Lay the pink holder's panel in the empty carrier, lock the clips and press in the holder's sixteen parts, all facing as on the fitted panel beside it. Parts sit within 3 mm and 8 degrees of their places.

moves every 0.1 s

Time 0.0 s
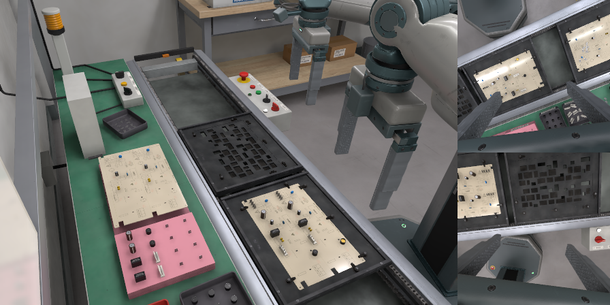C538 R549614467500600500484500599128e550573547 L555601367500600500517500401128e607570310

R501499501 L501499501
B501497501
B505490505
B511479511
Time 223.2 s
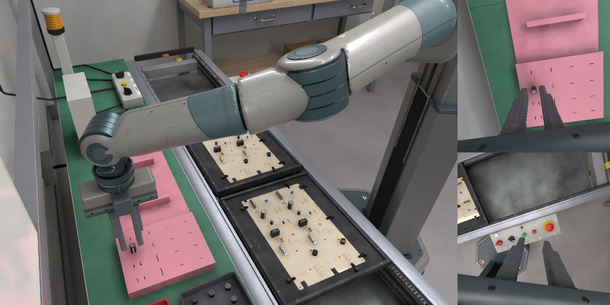C538 R513595575500600500504500600036e556542647 L451653371500600500592500540022e533562378

hold
hold
hold
L501504501
L501508501
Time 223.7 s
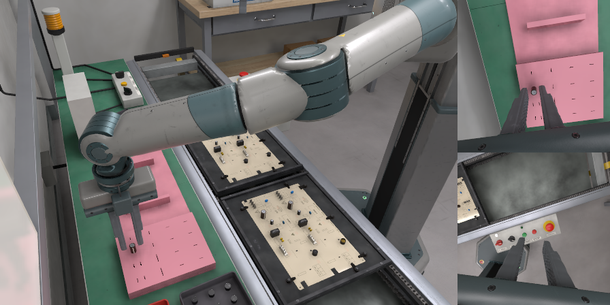C538 R513595575500600500504500600036e556542647 L450653372500600500592500540022e533562378

L502510501
L501508501
hold
hold
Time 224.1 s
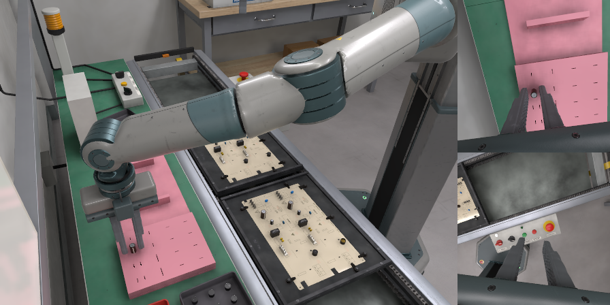C538 R513595575500600500504500600036e556542647 L450656372500600501592500540022e533564379

hold
L502499501500500500487
hold
hold
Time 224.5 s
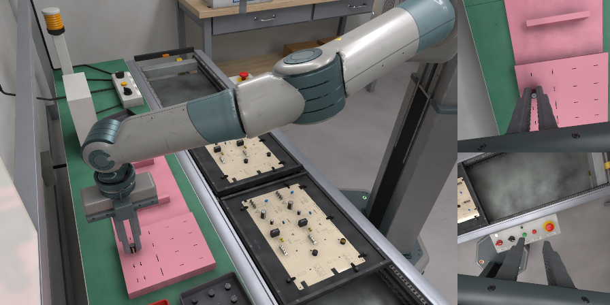C538 R513595575500600500504500600036e556542647 L450656372500600501592500540011e533564379

L502499501500500500497
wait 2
L501496501
L501494501
L501489501
L502485502
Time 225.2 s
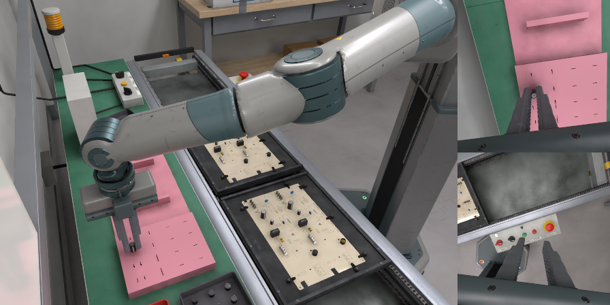C538 R513595575500600500504500600036e556542647 L450655372500600500592500540011e533564379

L505481511
L509479524
L515485542
L519493556
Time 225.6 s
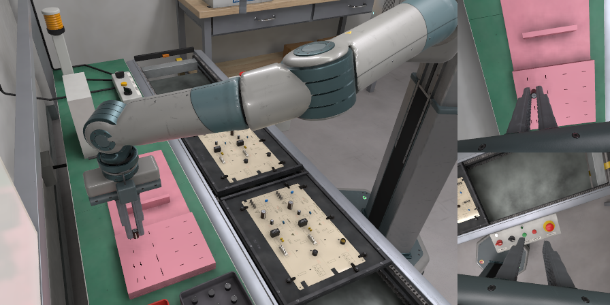C538 R513595575500600500504500600036e556542647 L452650376500600500592500540011e535559375

L522500564
L523503567500499500500
L523504568
L523504568e494498507
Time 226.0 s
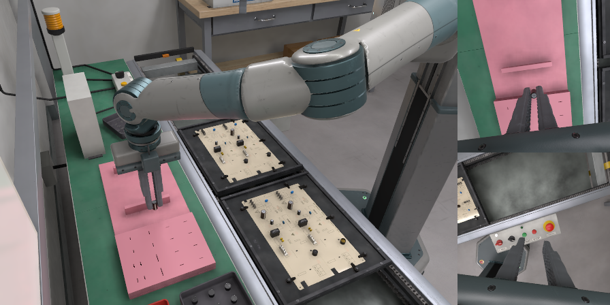C538 R513595575500600500504500600036e556542647 L459650400499600500591501541011e537558373

L523504569e488498513
L523503568
L523504568
L523504568
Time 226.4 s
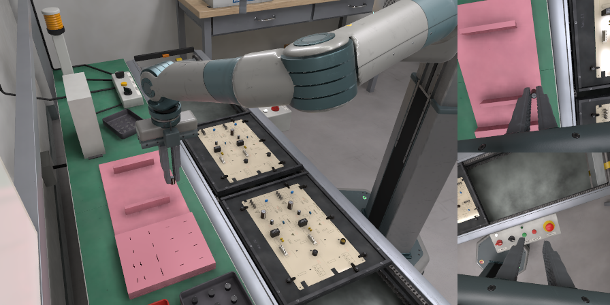C538 R513595575500600500504500600036e556542647 L467652423499600500591501541011e534557376

L523504568501499499500
L523504568
L523504568
L523504568e479505533
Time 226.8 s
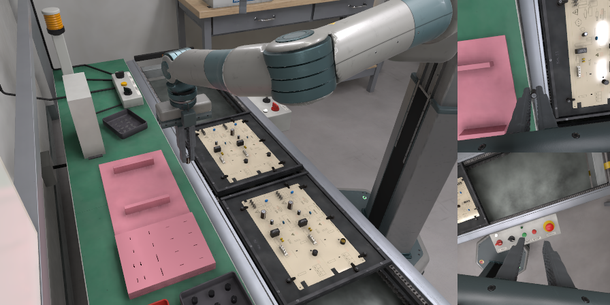C538 R513595575500600500504500600036e556542647 L474653445500600500591500542011e528559384

L523503568e478504537
L522503567
L523503567500499500500
L522506565
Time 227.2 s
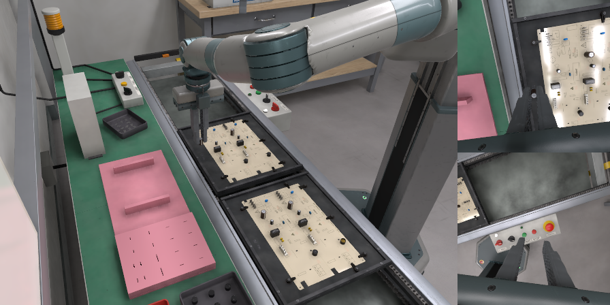C538 R513595575500600500504500600036e556542647 L481655465500600500591500542011e521560397

L518513553
L513520538
L507517520
hold
